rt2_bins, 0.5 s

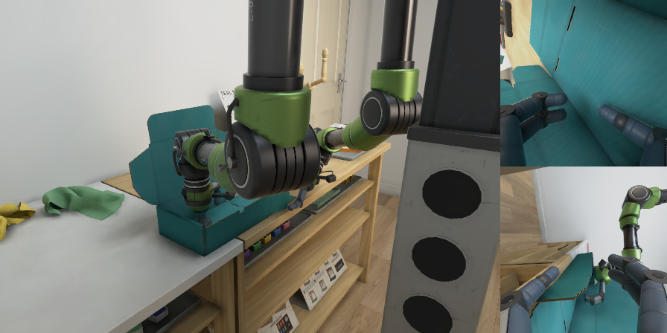R 275 -170 66, -12 99 -10, -1 9 100, 70, tips 0 -44 144, 12 43 145, -12 43 145. L 430 -14 22, 31 -60 -74, -33 66 -67, 39, tips 0 27 128, 12 -29 131, -12 -29 130. Base. Camera -161 576 436, 58 -75 -32, -79 -61 -1

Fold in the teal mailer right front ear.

0 156 127 131 125 128 117 114 128 128 128 128 128 128 128 128 128 128 128 128 128 128 128 137 128 130 128 128 128 128 128 128 128 128 128 128
